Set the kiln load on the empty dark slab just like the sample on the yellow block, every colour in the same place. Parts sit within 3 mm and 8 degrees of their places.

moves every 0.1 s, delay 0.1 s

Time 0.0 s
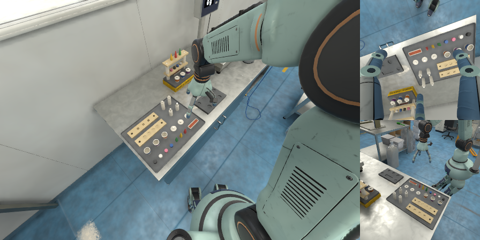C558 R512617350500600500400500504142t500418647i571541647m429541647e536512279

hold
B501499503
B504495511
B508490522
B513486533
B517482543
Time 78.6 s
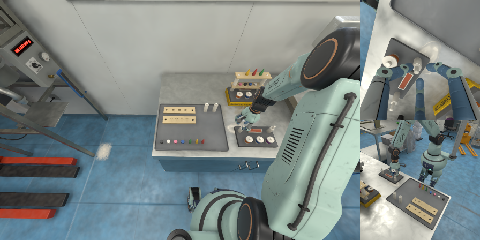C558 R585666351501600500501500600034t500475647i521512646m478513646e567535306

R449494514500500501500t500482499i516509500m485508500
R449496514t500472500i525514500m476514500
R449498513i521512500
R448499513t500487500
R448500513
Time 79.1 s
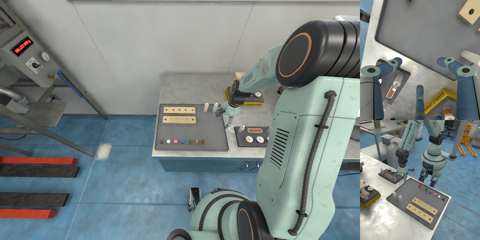C558 R557663358501600499501501600086t500448647i544525647m456525647e552532306

R449500514m498501500
R449500513
R449501513
R449501513
R448502513
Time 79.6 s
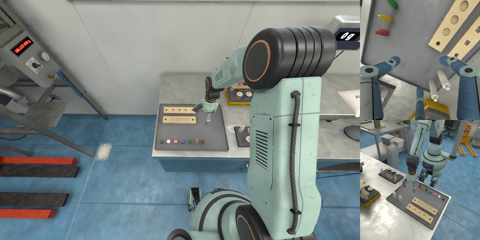C558 R529663365501600499502501600092t500446647i547527647m453527646e538535309

R449505513
R450509513
R450515512501500501500
R453521511
R463528510
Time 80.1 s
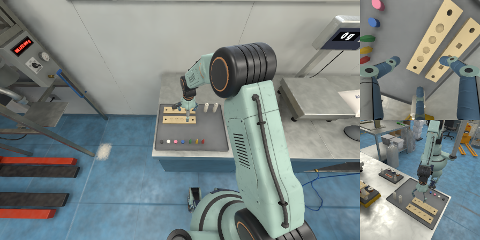C558 R501668372500600500502500600092t500446647i547527647m453527646e524544314

R474533507
R485529504
R495520501
R499510500
hold
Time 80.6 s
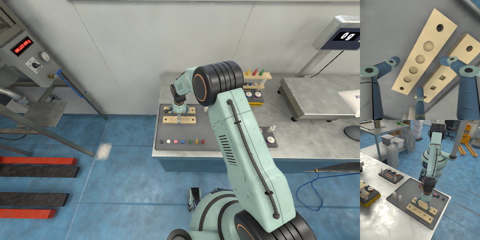C558 R491681375500600500502500600092t500446647i547527647m453527646e515558319

R500500500
hold
hold
R501505501
R501511501
R500513500
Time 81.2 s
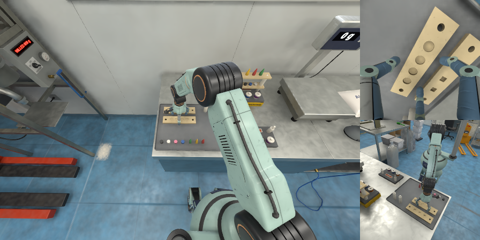C558 R491684375500600500501500600092t500446647i547527647m453527646e515559319

R500513500t500505500i495498500m505497500
R500511500
R500508500t500505500i496498500
R500505499t500505500i496497500m505498500
R500505499t500505500i495498500
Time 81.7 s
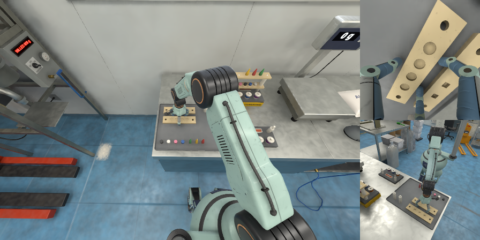C558 R490688376500600501502499600084t500451647i544525646m456525646e514563321

Rt500505500
Rt500505500i495498500
Rt500505500i496497501m505498501
Rt500505500i496497501
Rt500502499i497498500m503498500
Rt500507499i490494499m510495499
Rt500512498i484491497m517491498
Rt500514497i482490496m518490497
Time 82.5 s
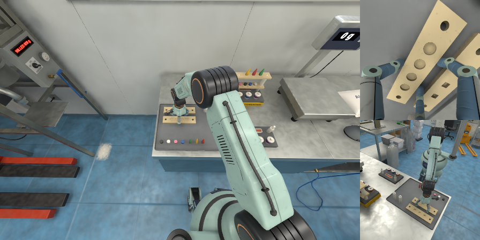C558 R490688376500600501502499600075t500456646i540523646m460524646e515563321

Rt500517497i485489497m515489498
Rt500517497i490489498m512489498
Ri493488498m510488498
R500500499
R500494499i494487498m509487498
R501484500
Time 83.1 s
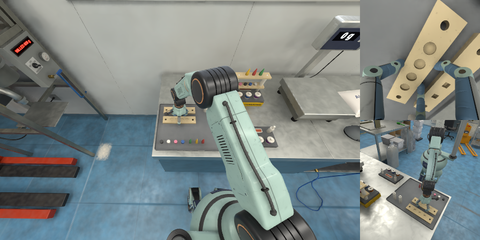C558 R491688375500600500502500600065t500456646i531522645m466522646e515563321

R503475500i494487497m507487497
R509468499
R517465497i494487497m505486497
R529466495
R540470493i495487497
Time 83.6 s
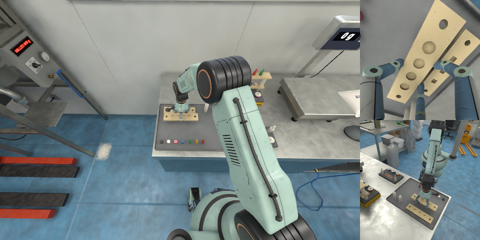C558 R495675374500600501501499600065t500455647i532520646m467521646e518552317

R547478492
R551485491t500519496i496487498m504487497
R553491490
R553494490
R554497491
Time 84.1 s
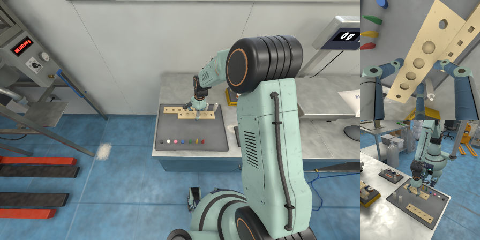C558 R520665370499600501501499600066t500455647i533520646m466520646e533539312

R554498491
R554499490
R554499490
R554499490
R553499490
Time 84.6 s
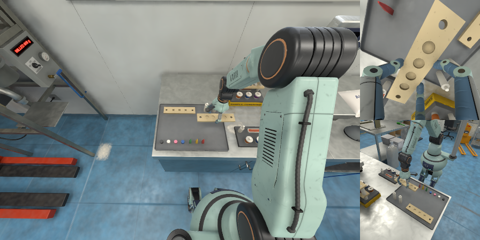C558 R550664364499600500501500600066t500455647i533520646m466520646e548535309

R554499490
R553499490
R553499490
R554499491
R554500491
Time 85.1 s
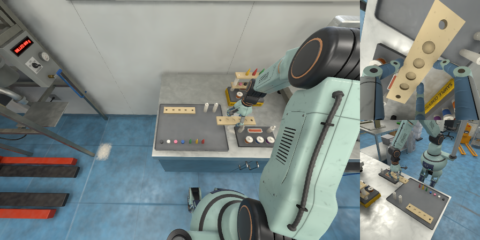C558 R580664359499600500501500600066t500455647i533520646m466520646e563535307

R553500490
R550500491
R546502491
R534504493
R521504496
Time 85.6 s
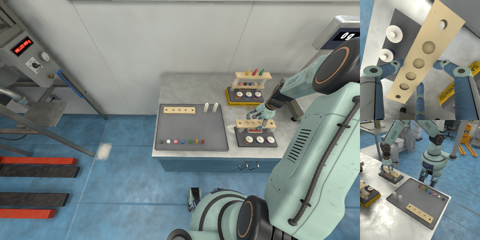C558 R608665354499600500501500600066t500455647i533520646m466520646e577539305

R509502498
hold
R500499500500500499500
hold
hold
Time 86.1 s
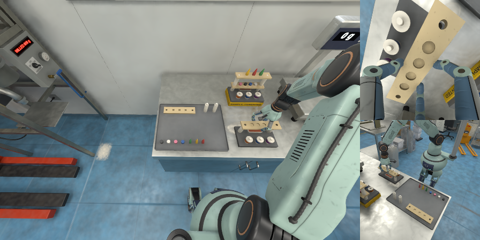C558 R614666353500600500501500600066t500455647i533520646m466520646e581541305

hold
R500501500
R500503499500501501500
R500504499
R500504500
R500504500
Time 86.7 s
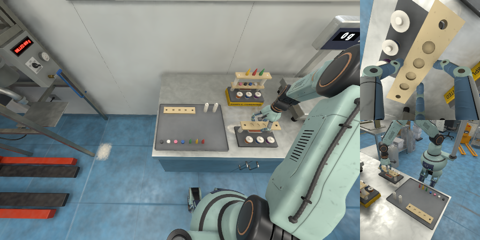C558 R614667353500600500502500600066t500455647i533520646m466520646e581542305

R500504500
R500505500
R500505500
R500504500
R500504500
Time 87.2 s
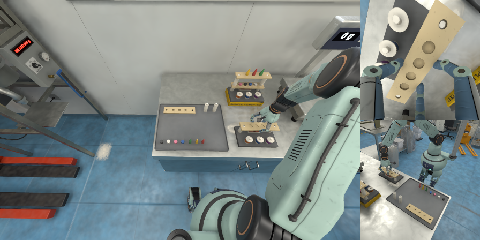C558 R614671353499600500502500600066t500455647i533519646m466520646e582544306

R500504500
R500504500
R500504500
R500504500
hold
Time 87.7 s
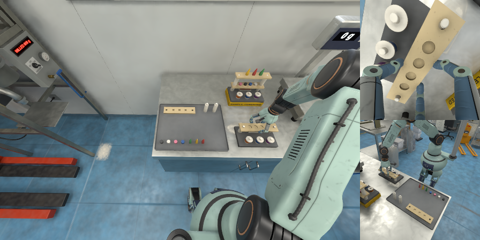C558 R614673353499600500502500600066t500455647i533519646m466520646e583545307

hold
R500501499t500515497i497491498m503490498
Rt500505500i499497500m501497500
R500500500t500499500i501500500m499500500
Rt500497500i503501500m497501500
Rt500495500i505502500m495502500
R500499500t500493499i512506500m490505500
R499491499t500495500i513506500m489505501
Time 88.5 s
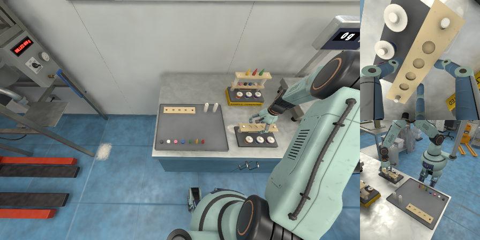C558 R614674353500600500502500600074t500450647i536522646m463522646e583546307

R495483499t500500499i507503500m494503501
R480480497t500502500m498500500
R464482495t500506500i494497500m505497500
R455486494t500512500i489494500m510494500
R451491493t500512500i489494500m510494500
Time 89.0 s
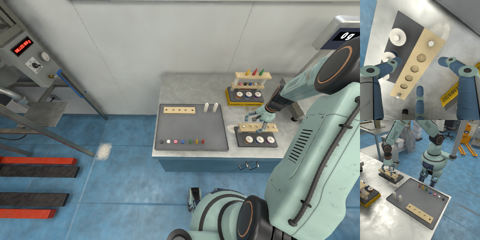C558 R603665351500600501502499600083t500450647i543525646m457525647e576538304

R449495492t500512500i490494500m510494500
R449497492t500512500i490494500m511494500
R448498492t500512500i490494500m511494500
R449499493t500512500i490494500m511494500
R449500493t500502499i497498499m503498499
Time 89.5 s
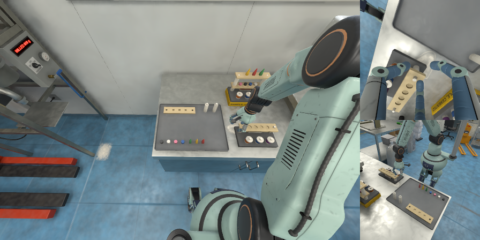C558 R575663347500600501502499600045t500470647i527516647m473516647e562529302

R448500492t500507498i491495497m509495497
R449499493500499500500t500502499i498499499m503498499
R449500492t500507499i493496498m508495498
R449500492t500509497i489494496m511494495
R449500492t500499501i500500501m500500501
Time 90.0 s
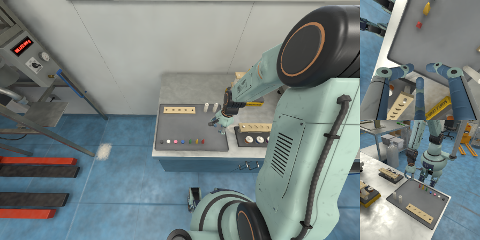C558 R546663342501600501501499600026t500479645i519511644m482510645e547526300

R449500493t500502499i496498499m504498499
R449500493t500494503i507504504m493504504
R449500492
R448500492
R449501492
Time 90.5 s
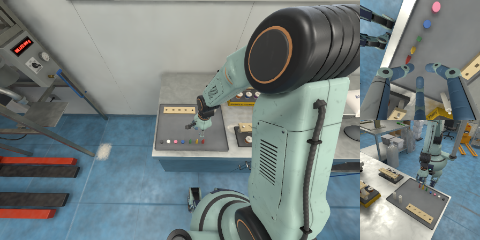C558 R518663338501600501502499600029t500477647i520512646m481511646e533525298

R449502492
R449505492
R449508492
R451513493
R454518493
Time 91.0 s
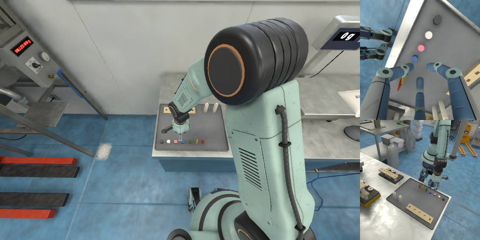C558 R490666334501600501502499600031t500476647i521512647m480512647e517529298

R462525494
R472530495
R484527498
R494519499
R499509499
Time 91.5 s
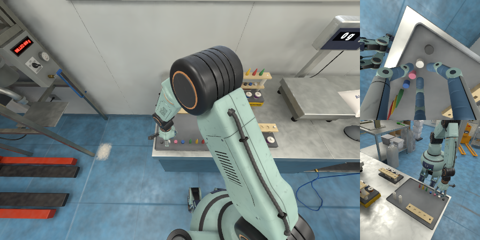C558 R474679331500600500501500600031t500476647i521512647m480512647e503541301

R500503500
hold
hold
hold
R501505500
R501511500
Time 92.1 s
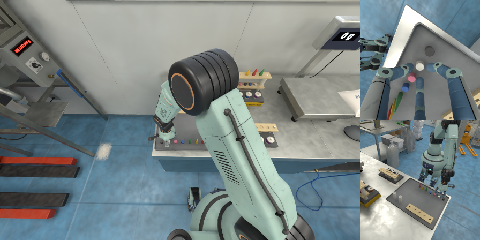C558 R474681331500600500501500600031t500476647i521512647m480512647e502542302

R500513500
R500512500t500506500i495497500m504498500
R500508500
R500504500t500506500i495497500m504497500
Rt500506500i495497500m504497500
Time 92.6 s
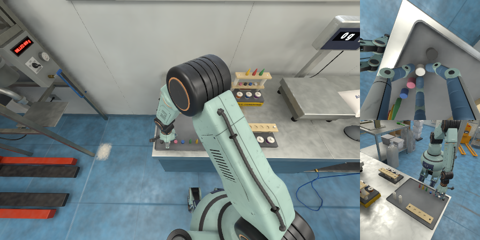C558 R474687331500600500502500600025t500480647i518510647m482510647e501547305

R500501500t500506500i495497500m504497500
Rt500500499i499499500m505497500
Rt500504498i495497497m504498498
R500499500t500507496i491494494m508496495
R500491500t500509496i489493494m509495494
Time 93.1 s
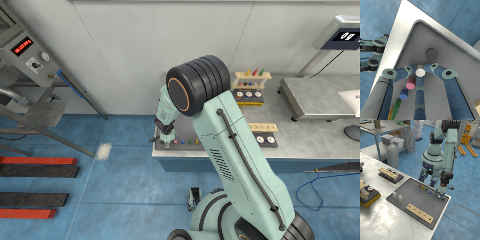C558 R474687331500600500501500600018t500483647i515509647m485508647e501547305

R502480500t500507497i491495496m507496496
R509469501
R518462503
R530464504t500507497i491494495m508496496
R540471505t500508497i490493495m509495496
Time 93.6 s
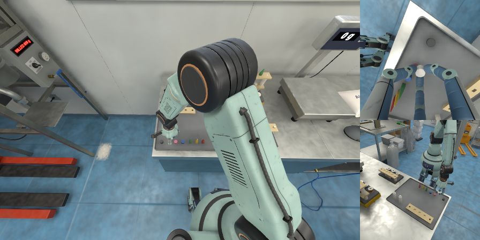C558 R480672332499600501501499600017t500484647i515509647m485508646e507537300

R546479506t500509496i489492494m510494495
R549486506m511494495
R551492506
R552495506
R552498506
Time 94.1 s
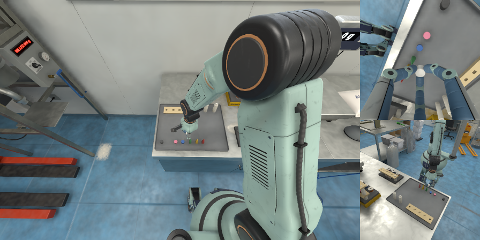C558 R506663335499600501501499600017t500484647i515509647m486508646e524526297

R551499507
R552500507
R552500506
R552500506
R552500506
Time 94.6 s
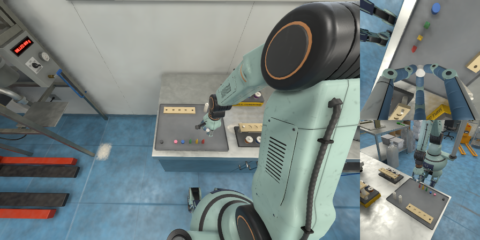C558 R535663339499600500501500600017t500484647i515509647m486508646e539524298

R552500506
R553500506
R553501506
R552501506
R551500507
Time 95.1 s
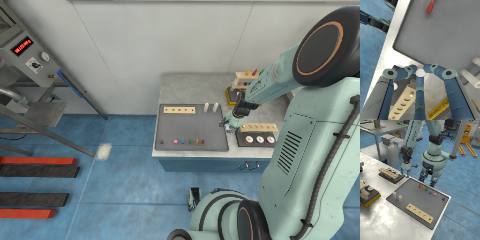C558 R564663342499600500501500600017t500484647i515509647m486508646e554526300

R552500507
R552501506
R553500506
R552501506i490493494m509495495
R552501506i489492494m510494495
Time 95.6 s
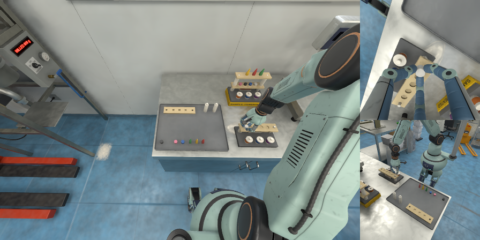C558 R593663345499600500501500600017t500484647i515509647m486508646e568530301

R551502506i490493494m509495495
R551503506t500508497i491493496m508495496
R548505505t500507497i492494496m507496496
R542507505
R531509504i491493495m508495496
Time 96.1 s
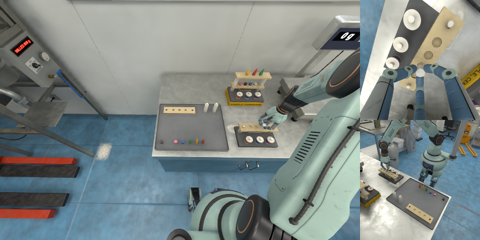C558 R620665349500600500501500600017t500484647i515509647m486508646e583539302

R518509502t500509496i489493494m509494495
R508505501t500508496i491493495m508495496
Rt500507497i492494496m507496497
hold
hold
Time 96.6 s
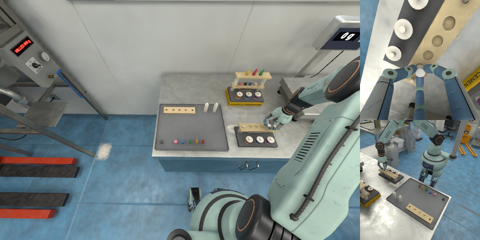C558 R628668349500600500501500600017t500484647i515509647m485508646e588544303

hold
R500501500
R500502500
R500503500
R500504500
R500504500
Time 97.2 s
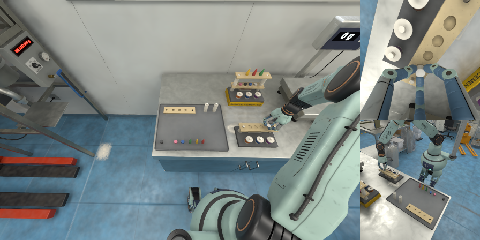C558 R628669350500600500501500600017t500484647i515509647m485508646e588545303

R500504500
R500504499
R500504499
R500503500
hold
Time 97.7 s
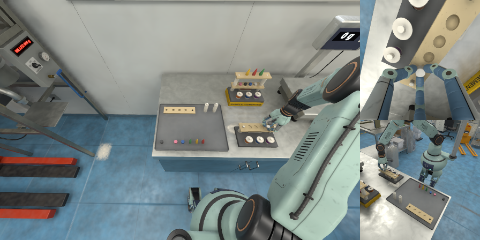C558 R628671349500600500501500600017t500484647i515508647m485508646e589546304

Rt500508497i491494496m508495496
Rt500509496i490493495m509494495
Ri489492494m510493495
Rt500505498i494496497m505497497
R500501500t500499500i500500501m500501500
Rt500498500i502501500m498501500
Rt500496500i504502500m496502500
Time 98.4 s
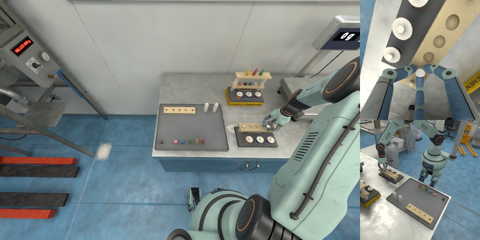C558 R628670349500600500501500600019t500483647i515509647m485509646e589546304

R499496500t500494500i505503500m495503500
R497487500499499500500t500494500i505503500m497502500
R487482498t500497500i502501500
R470483496500498500500
R456488494t500499500i501501500m499501500
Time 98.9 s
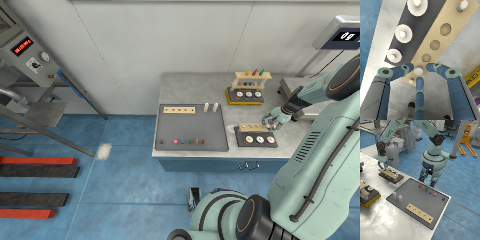C558 R623665349500600500500500600030t500477647i520511647m480511646e586542303

R450493493500498501500
R449497493500498501500
R449499493500498500500
R448499493500498500500
R448499493500498501500
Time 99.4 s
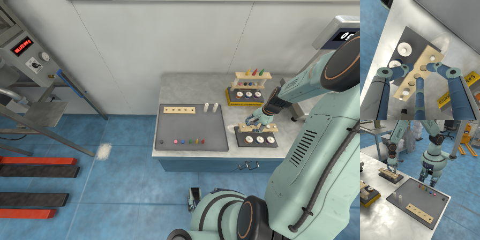C558 R596663345501600500496500600032t500476647i521512647m479512646e572531300

R448500493499498501500
R448500493
R448500493500498501500
R448500493500498501500
R448500493500498501500
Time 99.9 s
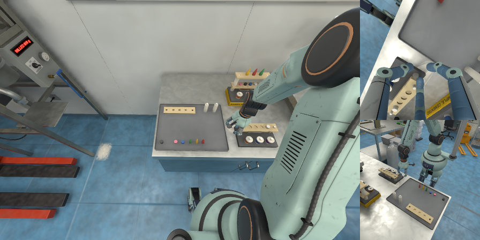C558 R567663341500600500493500600032t500476647i521512647m479512646e557526299

R448500493500498500500
R448500492500498500500
R449500493500498501500
R448500493500498501500
R447501493500498501500
